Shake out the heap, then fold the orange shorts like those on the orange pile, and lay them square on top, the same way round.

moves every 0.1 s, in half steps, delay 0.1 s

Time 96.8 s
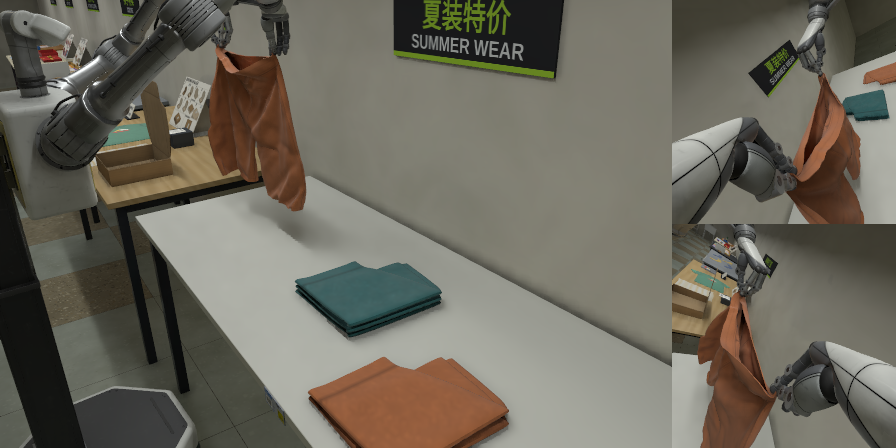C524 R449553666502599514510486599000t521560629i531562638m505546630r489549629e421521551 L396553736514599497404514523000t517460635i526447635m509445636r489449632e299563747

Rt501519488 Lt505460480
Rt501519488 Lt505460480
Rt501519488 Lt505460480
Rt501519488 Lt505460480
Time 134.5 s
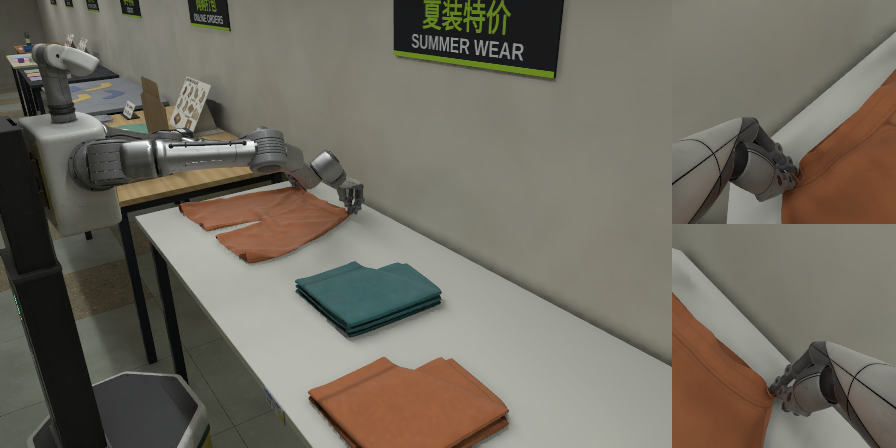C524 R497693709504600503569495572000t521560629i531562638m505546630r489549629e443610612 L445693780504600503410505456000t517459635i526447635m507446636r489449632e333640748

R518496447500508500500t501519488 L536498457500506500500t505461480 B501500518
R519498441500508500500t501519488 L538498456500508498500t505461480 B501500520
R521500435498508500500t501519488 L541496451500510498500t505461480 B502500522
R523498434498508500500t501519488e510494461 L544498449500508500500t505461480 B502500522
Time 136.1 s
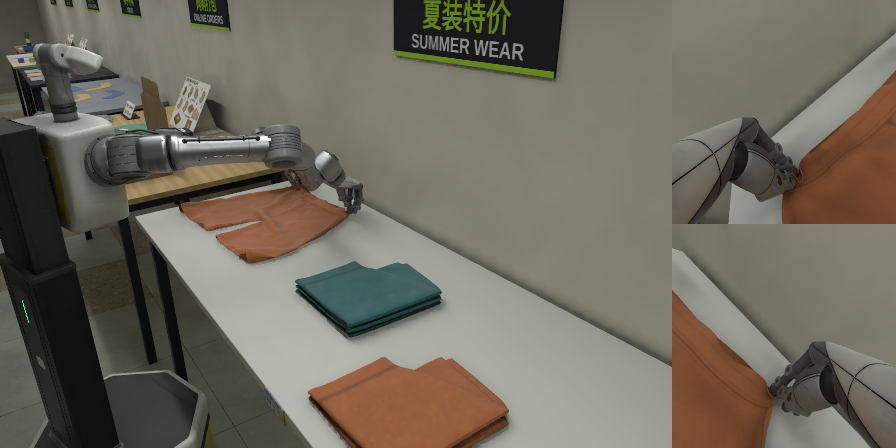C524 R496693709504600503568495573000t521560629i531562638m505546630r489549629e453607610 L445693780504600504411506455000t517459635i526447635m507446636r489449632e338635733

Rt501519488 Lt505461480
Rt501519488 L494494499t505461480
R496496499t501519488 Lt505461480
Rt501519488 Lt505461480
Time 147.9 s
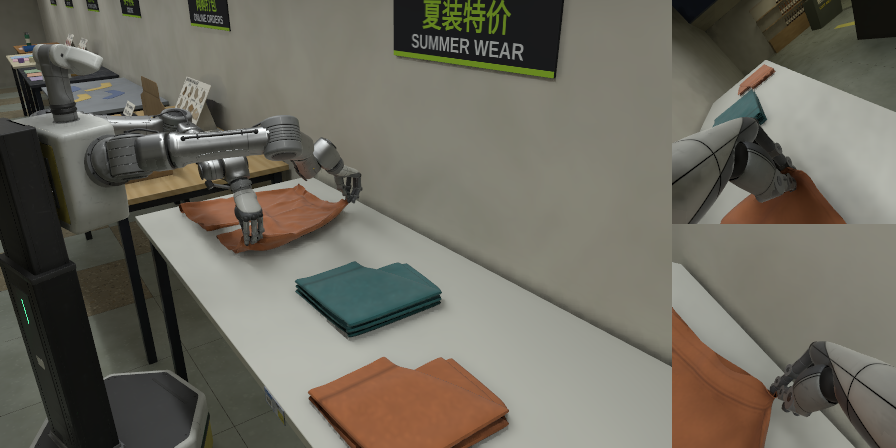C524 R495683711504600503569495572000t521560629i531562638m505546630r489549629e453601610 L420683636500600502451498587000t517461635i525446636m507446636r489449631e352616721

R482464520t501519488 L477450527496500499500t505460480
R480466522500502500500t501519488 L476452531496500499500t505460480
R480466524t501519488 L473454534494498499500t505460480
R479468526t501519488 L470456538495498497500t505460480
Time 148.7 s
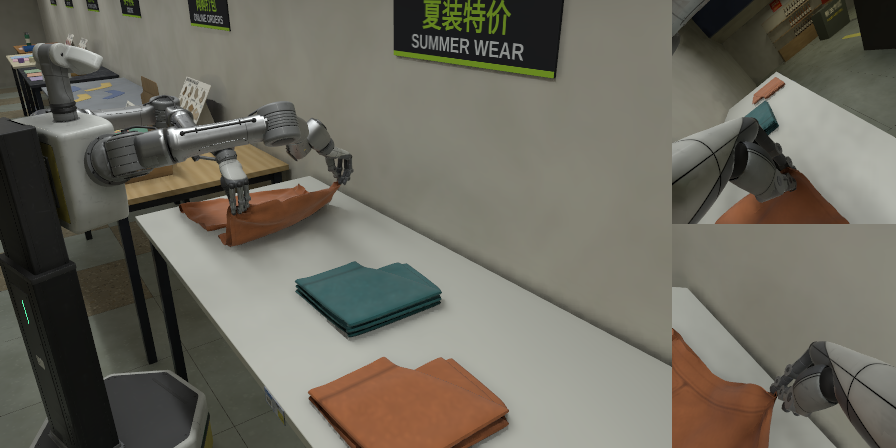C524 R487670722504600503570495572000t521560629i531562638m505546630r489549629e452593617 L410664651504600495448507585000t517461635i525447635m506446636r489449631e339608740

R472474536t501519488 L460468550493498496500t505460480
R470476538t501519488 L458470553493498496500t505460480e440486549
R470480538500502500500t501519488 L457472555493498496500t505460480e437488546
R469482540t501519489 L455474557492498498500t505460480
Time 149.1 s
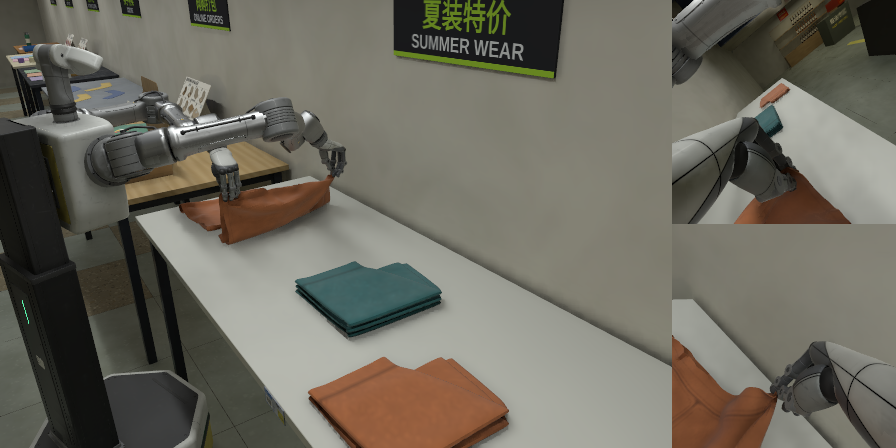C524 R482665729504600503570495571000t521560629i530562638m505546630r489549629e450591623 L402658662508599490447513584000t517461635i525447636m506446636r489449631e326606750

R467482541t501519489 L455478557492498498500t505460480
R465488541t501519488e484500547 L454482558493498496500t505460480
R467488541500502498500t501519488e481498549 L454484560491498496500t505460480
R466490543t501519488 L451488562491498496500t505460480
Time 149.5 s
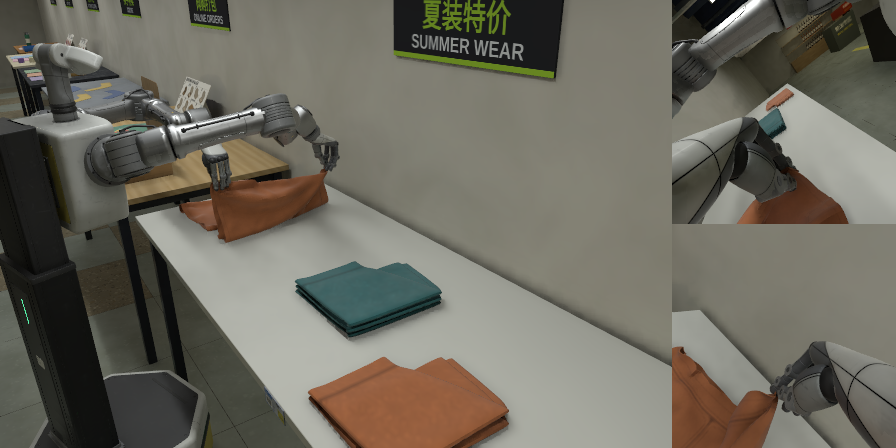C524 R475662740504600503571495570000t521560629i531562638m505546630r489549629e446590633 L392653676512598483446521582000t517461635i525447636m506446636r489449631e306605762

R464492544t501519488 L452492560491498496500t505460480
R466494545500502500500t501519488 L452494560493498496500t505460480
R466498543t501519488 L454498560493498496500t505460480
R467500541t501519488 L454502560493498496500t505460480
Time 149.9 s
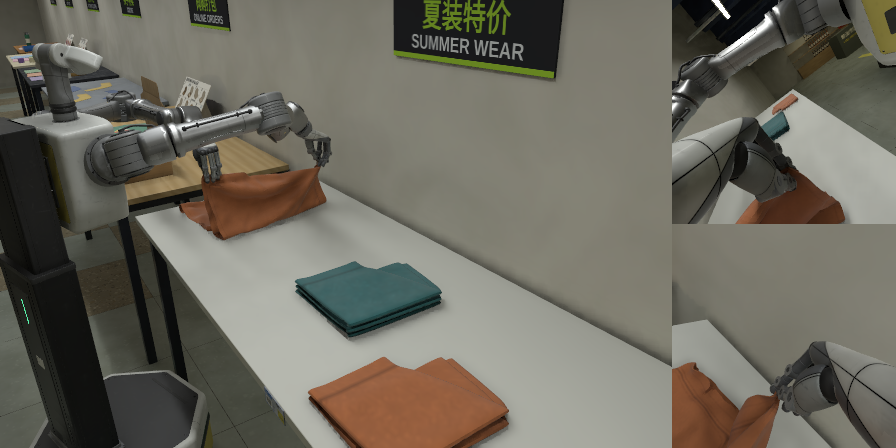C524 R468662749504600503572495569000t521560629i531562638m505546630r489549629e442591642 L382652689516596477446528579000t517461635i525447636m506446636r489449631e287608767

R467502541500502498500t501519488 L454504560491498496500t505460480
R467506541t501519488e471512550 L454506560493498496500t505460480e419518508
R467508541t501519488e469514550 L454510558493498496500t505460480e425518502
R469508540502502500500t501519488e469518548 L457514557493498496500t505460480e430524499
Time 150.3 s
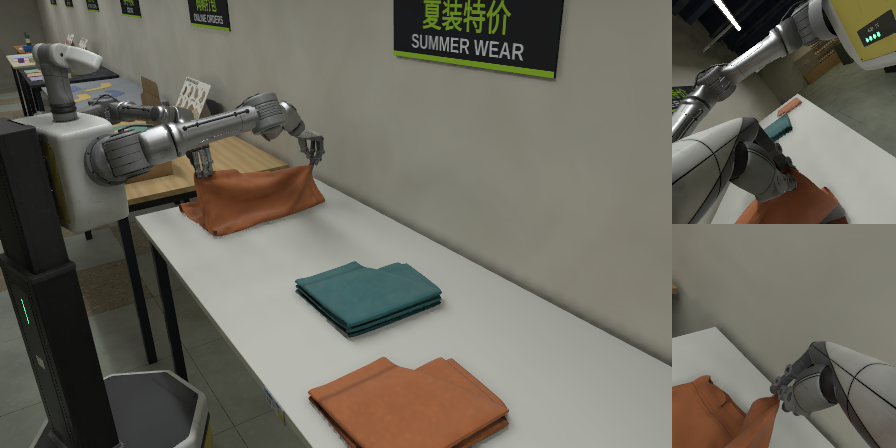C524 R461663759505600502573495569000t521560629i531562638m505546630r489549629e437593651 L372653702521594472446535576000t517461635i525447636m506446636r489449631e269612769

R470510538t501519488e467522547 L459518556493498496500t505460480e431530495
R472514538t501519488e465524547 L459520554493498496500t505460480e438528492
R472516536t501519488 L460522552493498496500t505460480e447526491
R473518534500502498500t501519488 L462526550493498496500t505460480
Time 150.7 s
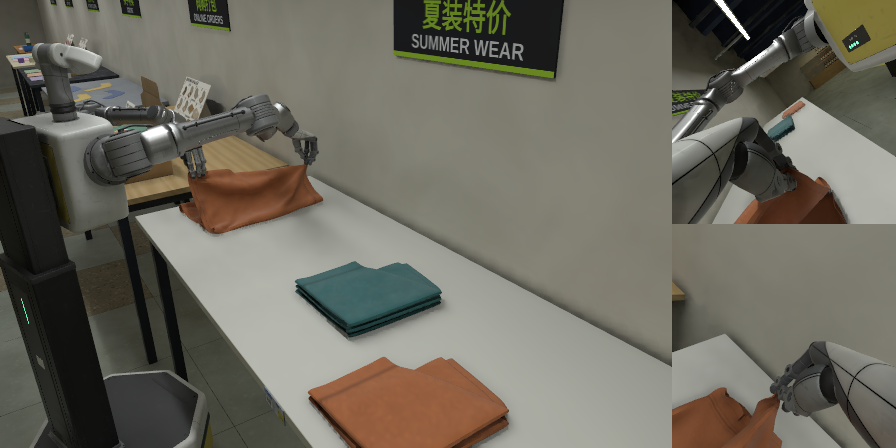C524 R455666767504600503573495568000t521560629i531562638m505546630r489549629e430597660 L364658714525591467446541573000t517461635i525447636m506446636r489449631e255617767

R474520530t501519488 L463528546495498497500t505460480
R474522529t501519488 L466530543495498497500t505460480
R477524527t501519488 L469532542495498497500t505460480
R479524526t501519488 L469536540495500497500t505460480
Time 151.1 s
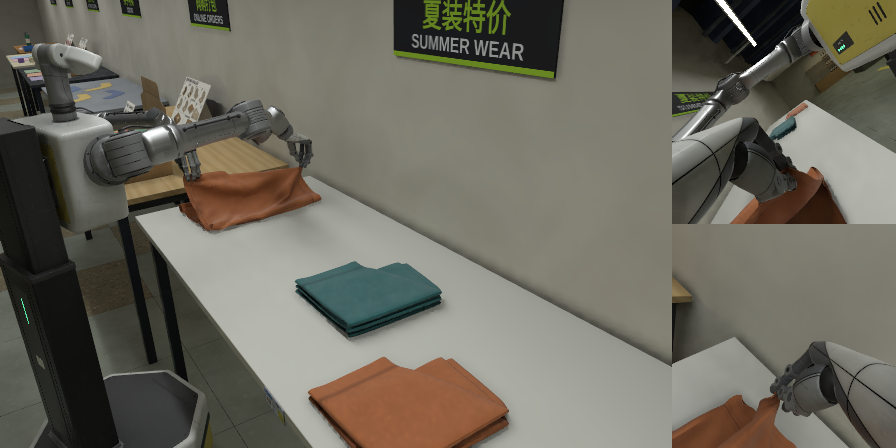C524 R450671774504600502574495567000t521560629i530562638m505546630r489549629e425601665 L357663723528589464446546571000t517460635i525447636m506446636r489449631e247621765

R481526524502502500500t501519488 L472538536495500497500t505460480
R482528522t501519488 L475540533497498497500t505460480e486524490
R482530520t501519488 L476542529497498497500t505460480e488522491
R483528516t501519488 L479542526t505460480
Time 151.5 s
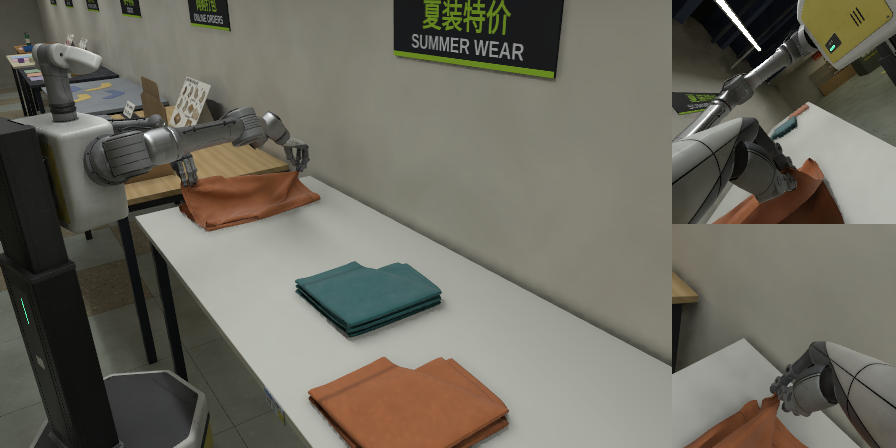C524 R446677780504600503575495567000t521560629i530562638m505546630r489549629e418607672 L352672731531587461447550568000t517460635i525447636m506446636r489449631e241627762

R486530513t501519488 L482544522498500500500t505460480
R489532510t501519488 L485546519498500500500t505460480
R492534508t501519489 L488548515498498500500t505460480
R492532506t501519489 L489548512t505460480
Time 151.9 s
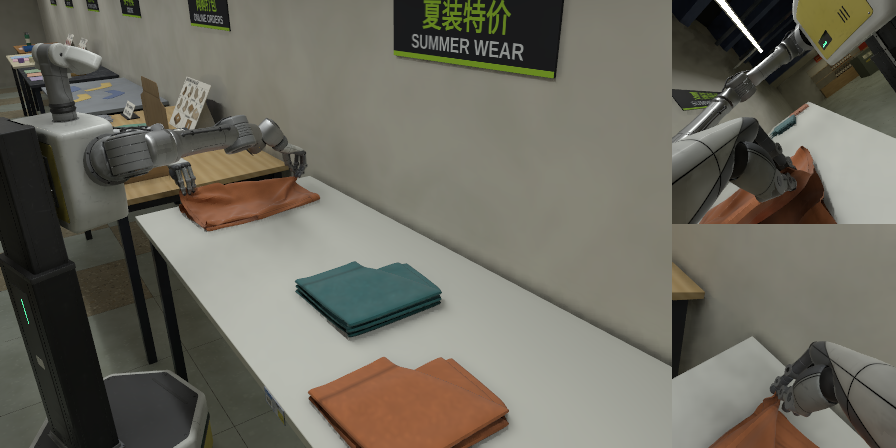C524 R444684783504600503574495567000t521560629i530562638m505546630r489549629e411614676 L348682736533585459448552567000t517460635i525447636m506446636r489449631e238633760

R494528500t501519488 L492540506500500500500t505460480
R495514497t501519488 L498520501t505460480
Rt501519488 Lt505460480
Rt501519488 Lt505460480
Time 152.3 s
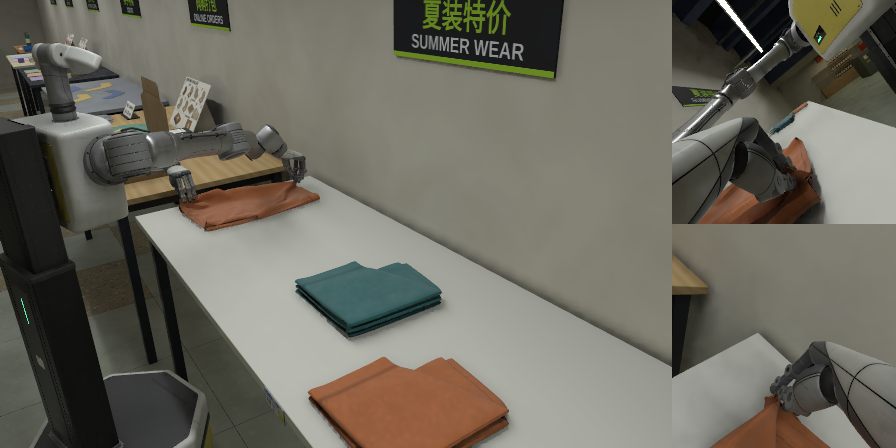C524 R443689785504600503575495567000t521560629i531562638m505546630r489549629e406620679 L347689738533585458448553567000t517460635i525446636m506446636r489449631e238638758

Rt501519488 Lt505460480
Rt501519488 L499498498t505460480
Rt501519488 Lt505460480e505498503
R500498492t501519488 Lt505460480
Rt501519488 L501498496t505460480
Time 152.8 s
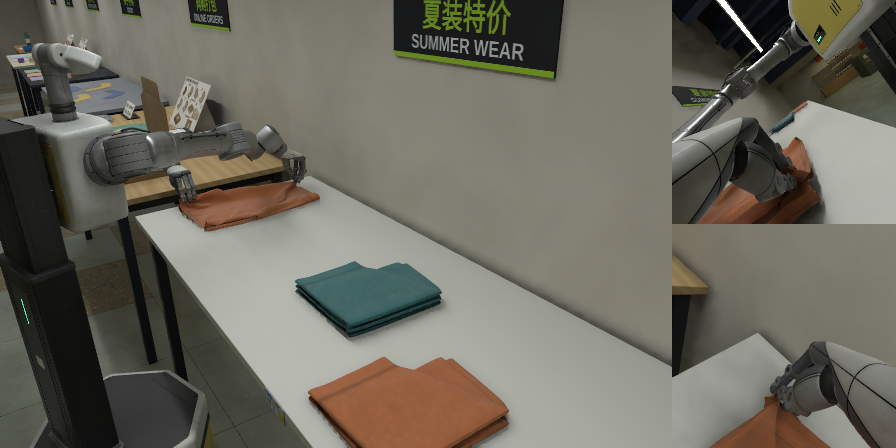C524 R443689785504600503575495566000t521560629i531562638m505546630r489549629e406620679 L347689738533585459447553567000t517460635i525447636m506446636r489449631e238637759

R500496492t501519488 L501498496t505460480
Rt501519488 Lt505460480
Rt501519488 Lt505460480
Rt501519488 Lt505460480
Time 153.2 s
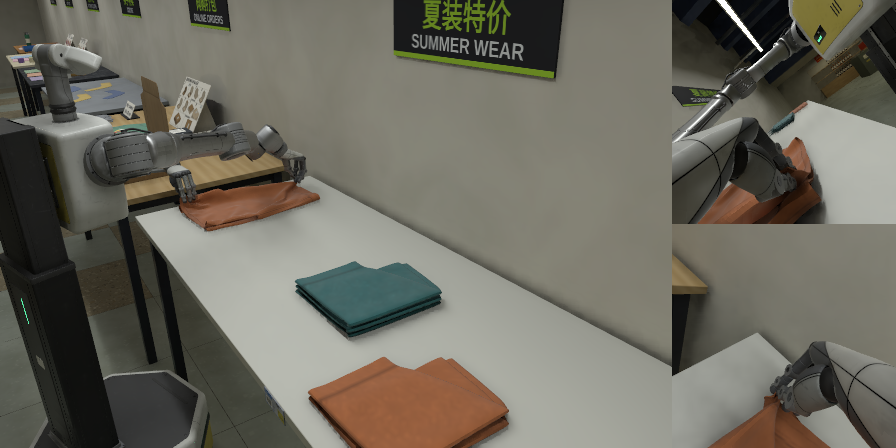C524 R443689784504600503575495566000t521560629i530562638m505546630r489549629e406620679 L347689738533585459447553567000t517460635i525447636m506446636r489449631e238637759

Rt501519488 Lt505460480
Rt501519488 Lt505460480
Rt501519488 Lt505460480
Rt501519488 Lt505460480
Rt501519488 Lt505460480
R497502495t501519488 L499504498t505460480
R497510497t501519488 L497512497t505460480
R495514497t501519488 L495516497t505460480
R495512497t501519488 L495516497t505460480
R495506495t501519488 L497508497t505460480
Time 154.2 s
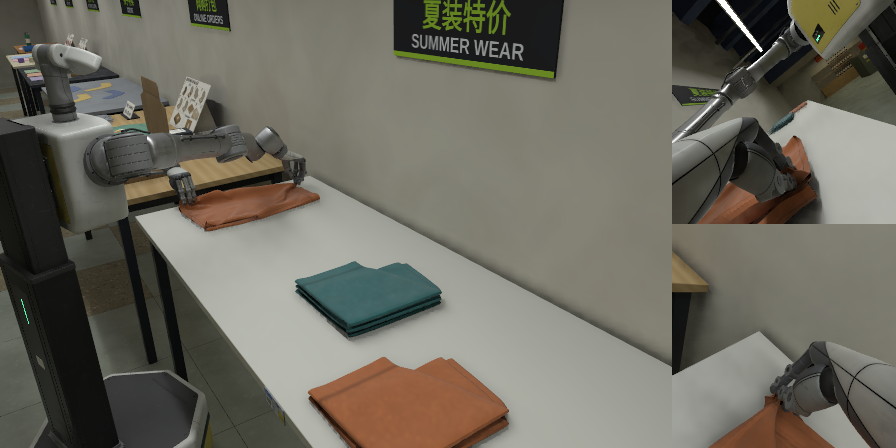C524 R443692785504600503575495566000t521560629i530562638m505546630r489549629e402623680 L346692738533585458447553567000t517460635i525447636m506446636r489449631e238639758

Rt501519488 Lt505460480
Rt501519488 Lt505460480
Rt501519489 Lt505460480
Rt501519488 Lt505460480
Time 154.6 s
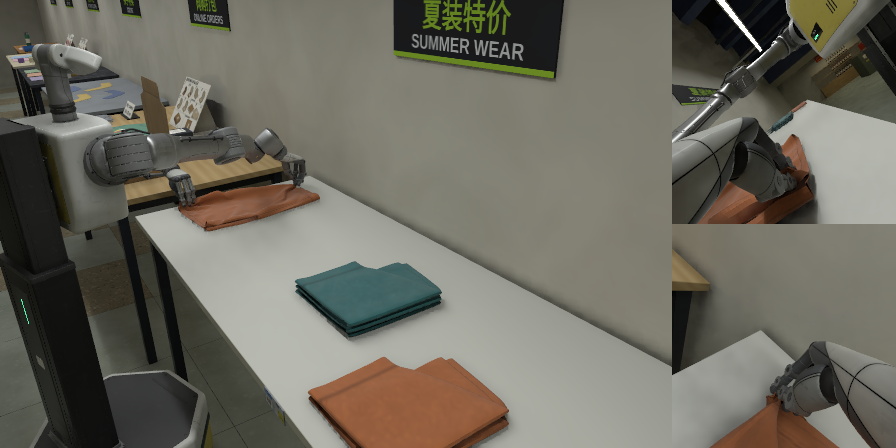C524 R443693785504600503575495566000t521560629i530562638m505546630r489549629e401624680 L346692737533585459447553567000t517460635i525447636m506446636r489449631e238639758

Rt501519488 Lt505460480
Rt501519488 Lt505460480
Rt500514491i490475490m500504501r500503501 Lt504464483i495518491m499510494r500497500
Rt497493501i494489496m501513504r500510502 Lt501485493i499499499m500496498r500492500
Rt494473505i496510498m501526506r500529503 L499496498t498508499i501484501m501485500r500480501
R498496493t494466506i495521498m501528505r500531502 Lt497518500i501477500m501481500r500478500
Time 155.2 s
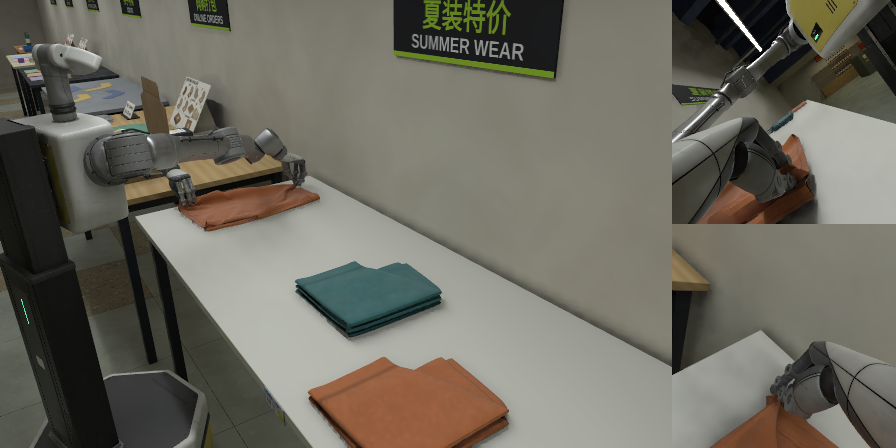C524 R443693785504600503575495566000t519552630i528562637m506559634r489562632e401624680 L346692738533585459447553567002t517458633i525440636m506439635r489439632e238639758

Rt493460503i497523498m500518501r500521500 L498496500t496523501i499478499m500484499r500485500
Rt496477500i498513499m500513499 Lt498513500i499488499m500488500r500490499
R498496491t499492500m500507500 L500496498t499504500i499497500r500495500
L500496498
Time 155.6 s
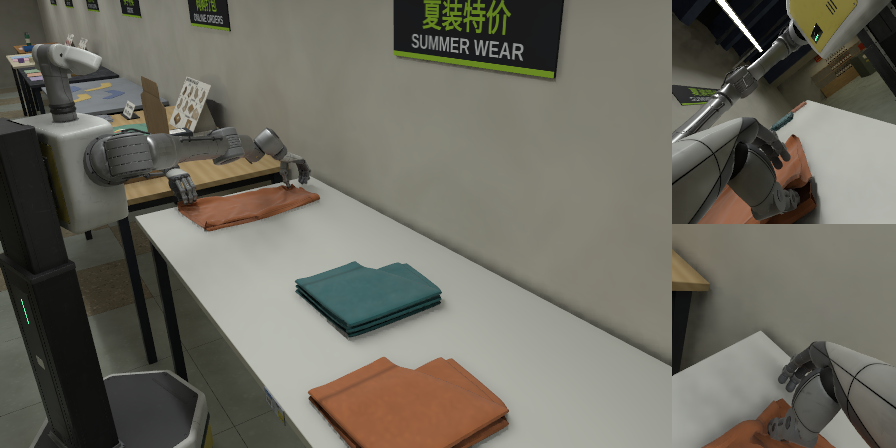C524 R443693786504600503575495566050t513516634i525583635m506581635r489583632e401624681 L345692738533585459447553567041t514478634i525420635m507422635r488422631e238639758

Lt500499500i500501500
Rt500501500 L498496500
R496494493
L499496498
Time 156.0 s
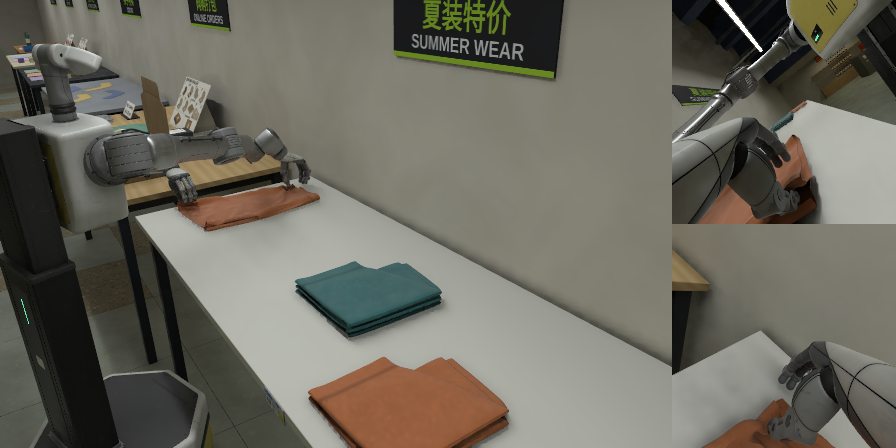C524 R443693786504600503575495566049t513518634i524583635m506583636r489583632e401624681 L345691738533585459447553567041t514478634i525421635m507421636r488421632e237638758

L500496498
L500496498
R496484493 L495486505
R493464494 L482472520
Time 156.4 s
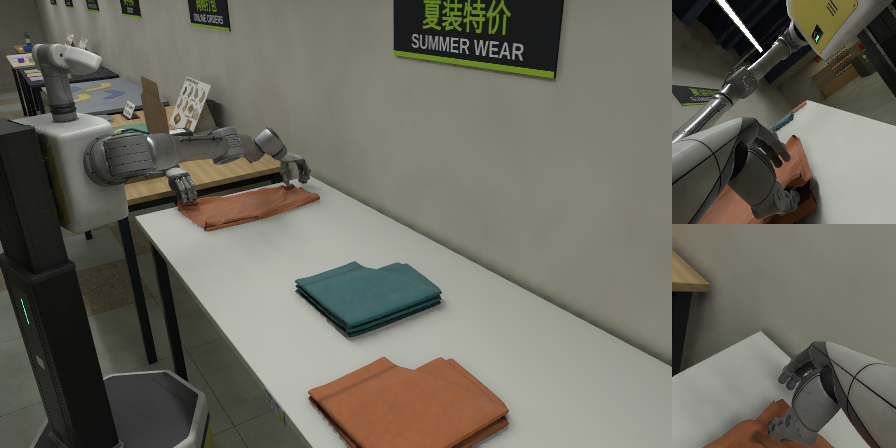C524 R442692786504600503575495566049t513518634i524583635m506583636r489583632e401623681 L345690739533585459447553567041t514478634i525421635m507421636r488421632e237638758

R493448496e512464501 L479460526502498500500e489472503
R494448492e510460501 L485456517503496503500e488468507
R493448488 L494456509507494506500e494460509
R494452482 L499458504508492508500
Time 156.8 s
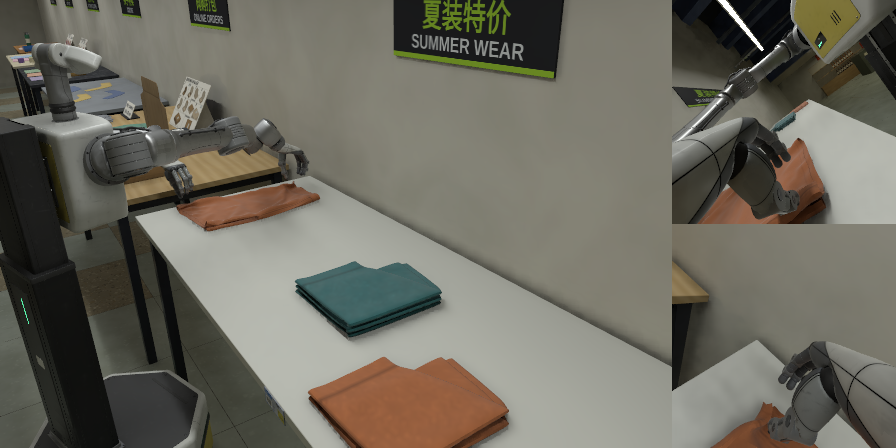C524 R441683786505600503575494566049t513518634i524583635m506583636r489583632e405616680 L342683743532586461445551566041t514478634i525421635m507421636r488421632e234632758

R496454476 L501456502512490509500
R495456470 L504454501512490511500
R493456461 L508452502512490511500
R493458455 L510454502512488511500
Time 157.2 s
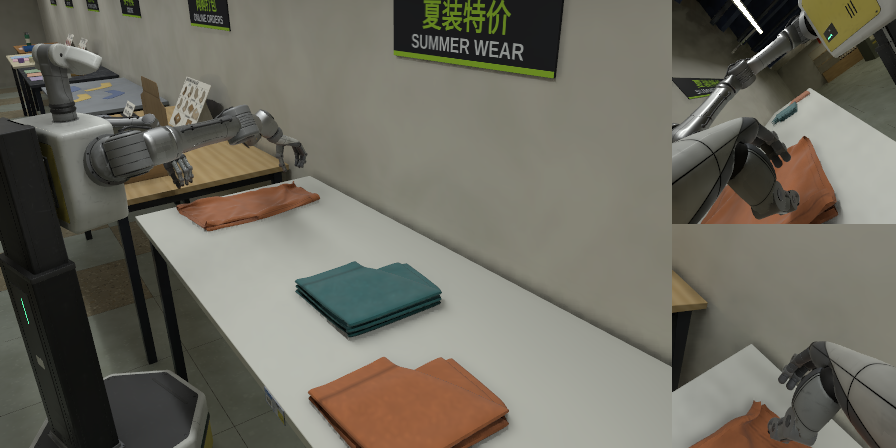C524 R440673780505600503575494566049t513518634i524583635m506583636r489583632e417604672 L342673745527592471436540566041t514478634i525421635m507421636r488421632e232620760

R495468462 L508464502511490507500
L504482499505496503500
hold
hold
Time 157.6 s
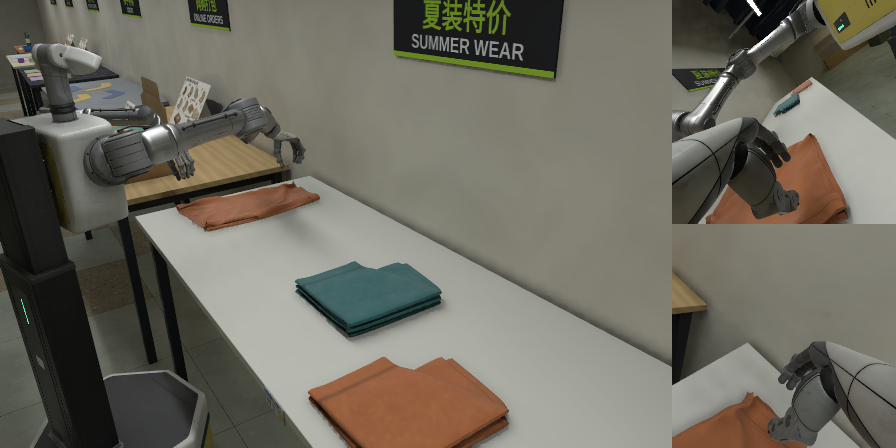C524 R439669776505600503575494566049t513518634i524583635m506583636r489583632e422600668 L343669746525594477432534565041t514478634i525421635m507421636r488421632e231615761

hold
R500496494
hold
L501498494
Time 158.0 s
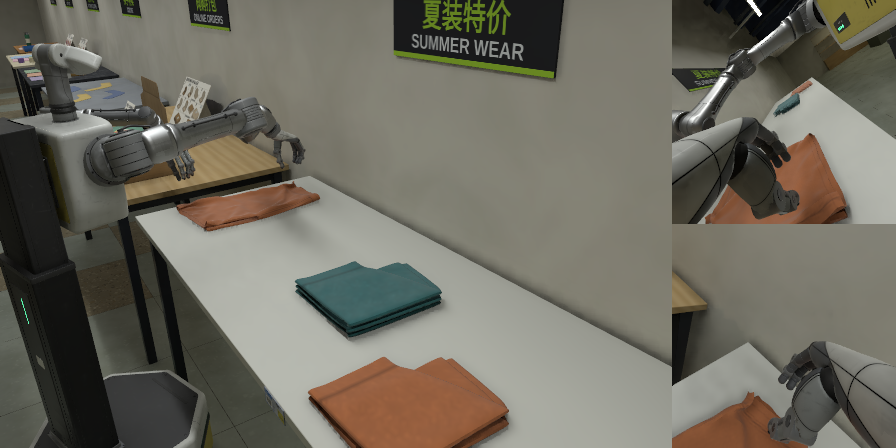C524 R439669776504600503575495566049t513518634i524583635m506583636r489583632e422600668 L343669746525594476432534565041t514478634i525421635m507421636r488421632e231615761

hold
hold
hold
B500501499
B501508491
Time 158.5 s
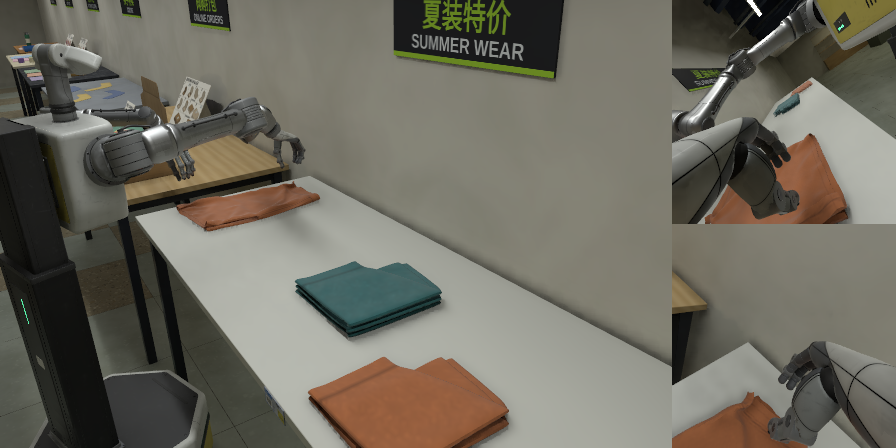C524 R439669776504600503575495566049t513518634i524583635m506583636r489583632e422600668 L343669745525594476432534565041t514478634i525421635m507421636r488421632e232616761

B503522477
B505537463
L495500505 B507546453
B508550449
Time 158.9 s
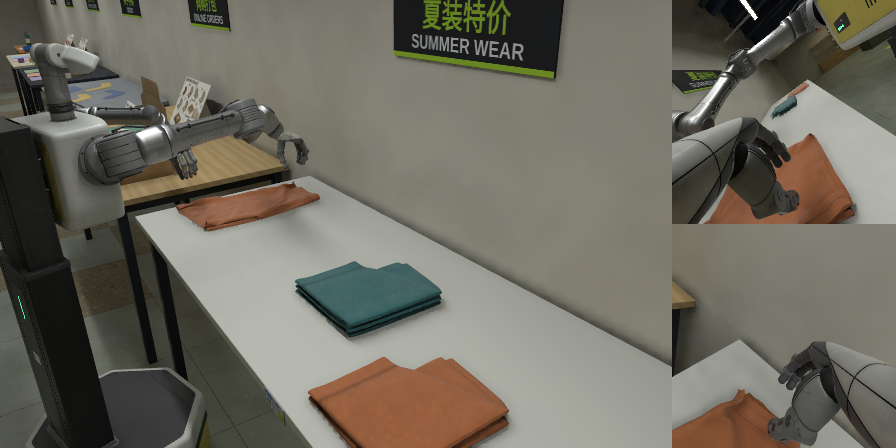C524 R445669772504600503580495560049t513518634i524583635m506583636r489583632e417600667 L347669749523594475437534570041t514478634i525421635m507421636r488421632e237616777

B508548450
B506540458
B504528471
B501513487
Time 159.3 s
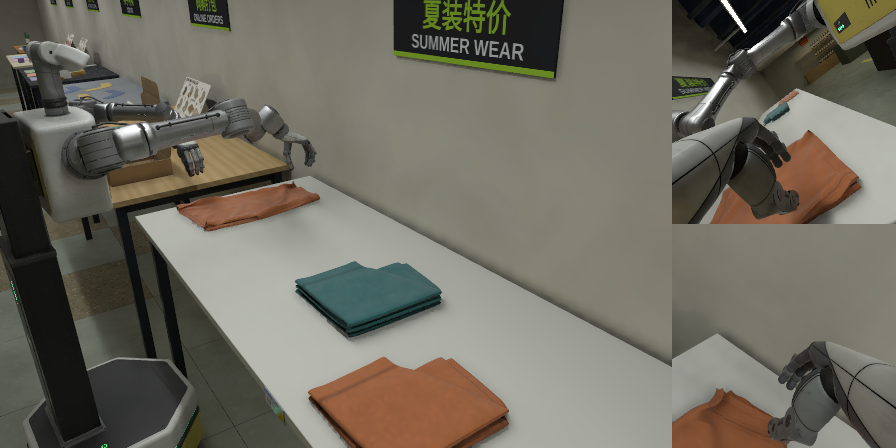C524 R451669768505600502586495550049t513518634i524583635m506583636r489583632e413600665 L351669757520594472446535577041t514478634i525421635m507421636r488421632e245615794

L500496492
hold
R499496496500502500500
R498500501
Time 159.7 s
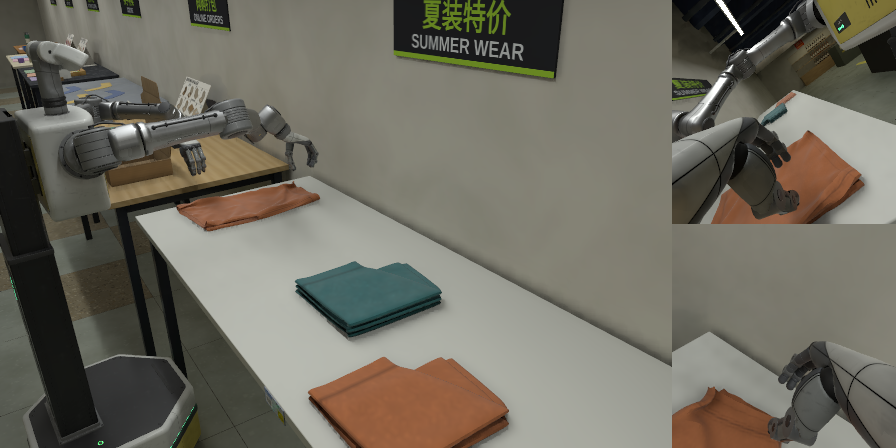C524 R453668765505600502588495548049t513518634i524583635m506583636r489583632e412600665 L352668757519594472448534578041t514478634i525421635m507421636r488421632e247615798

hold
hold
hold
hold
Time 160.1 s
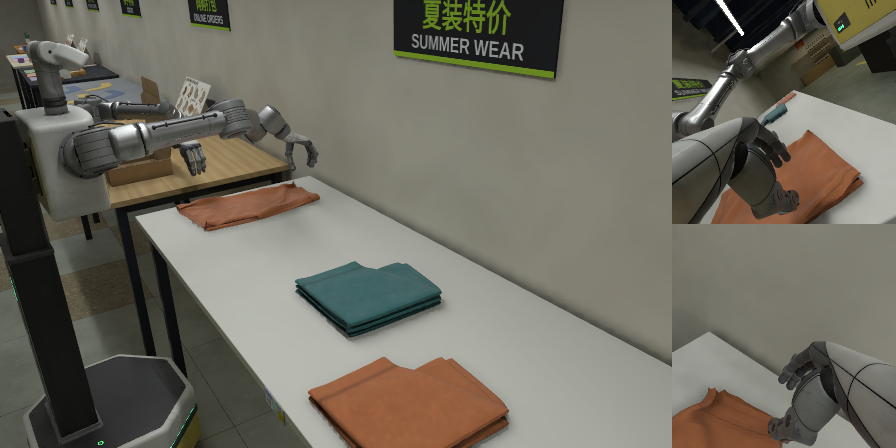C524 R452669766505600502588495547049t513518634i524583635m506583636r489583632e411600665 L352669758519594471448535578041t514478634i525421635m507421636r488421632e246615798

hold
hold
R501502494500496502500t500498500i500502500m500503500r500503500 L519492505501488504500t499503500i500497500m500497500r500496500
R504504491500494502500 L542486513500476506500t499506500i500494500m500494500r500493500
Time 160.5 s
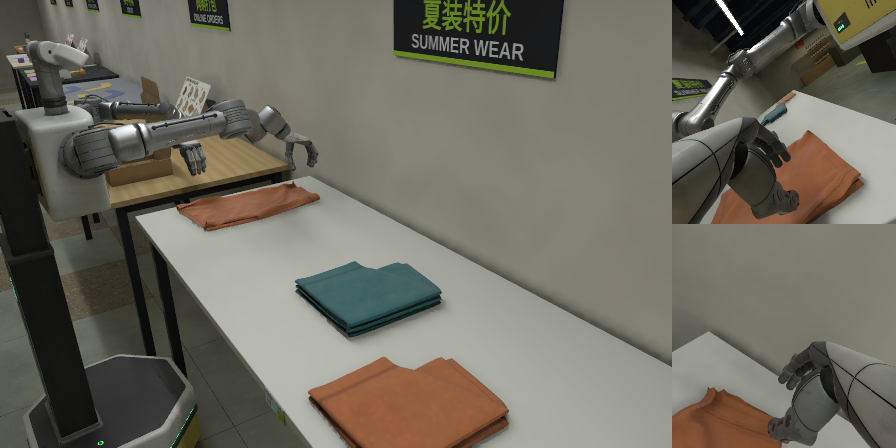C524 R452669766505600502588495548049t513518634i524583635m506583636r489583632e411600665 L352669758519594472447534578041t514478634i525421635m507420636r489420632e247615798

R509506490501492502500 L554484516502470509500i500494500
R509508490501492502500t500499500 L554484514502468509500
R507508489501492504500 L554486514502468507500
R505506489501492504500 L556488514502470507500
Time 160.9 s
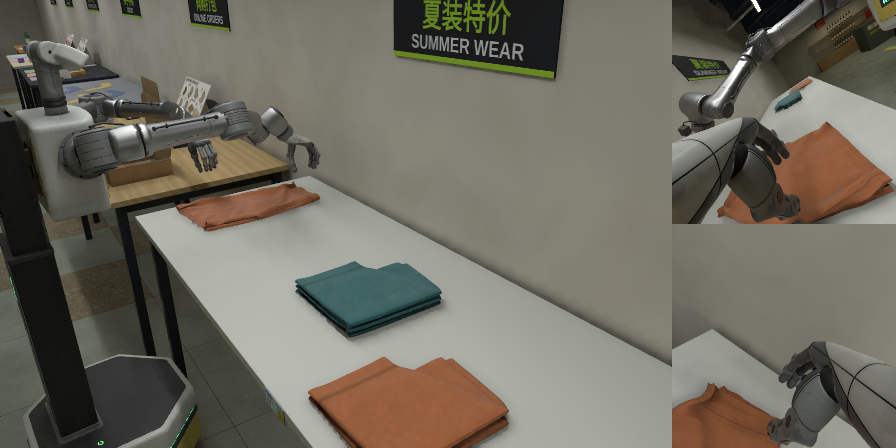C524 R454670765503600502585496552053t513517634i524585635m506586636r488586632e413601663 L362666761518595475432530567052t513483634i525415635m507415636r488414631e252613798

R507506489500492502500 L558488515502470507500e542482505
R506508491500492502500 L560490515504468507500
R506508491501492504500 L562490516504468507500
R507506489501492504500 L563492514502470507500
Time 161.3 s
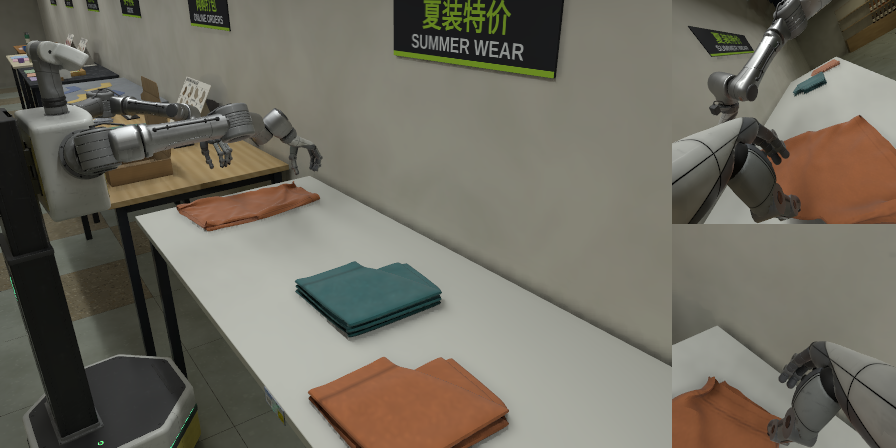C524 R455673763500600502582499558053t513516634i524585635m506586636r488586632e414602661 L376665766516597481415523548053t513484634i525414635m507415636r488414631e262609799

R507506489501492502500 L563492514502470507500
R506506491501494502500 L563494514502468507500
R504506491499492504500 L564496514504468507500
R504506491499492504500 L566496515504468507500
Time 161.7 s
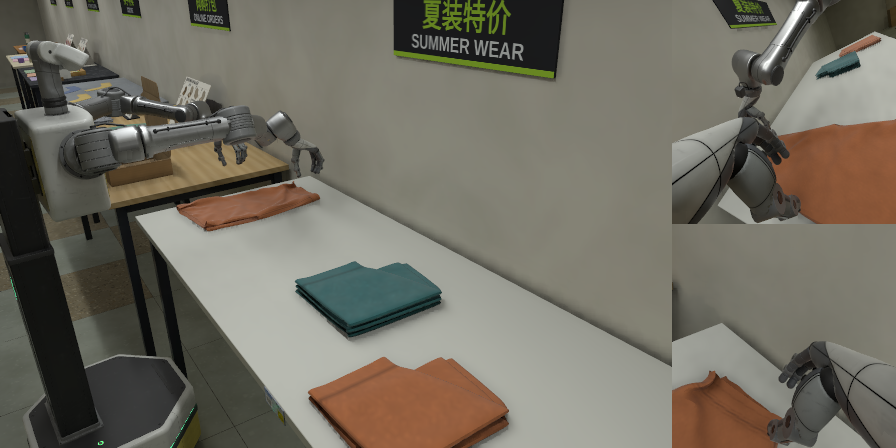C524 R457674762498600502579500562053t513516634i524585635m506586636r488586632e415603659 L387664769514598485407518531053t513484634i525414635m507415636r488414631e270609799

R507506489501492502500 L566496515502468507500
R507506489501492502500 L568496515502468507500
R507506489499492504500 L568496515504470507500
R504508491499492504500 L571498514504470507500
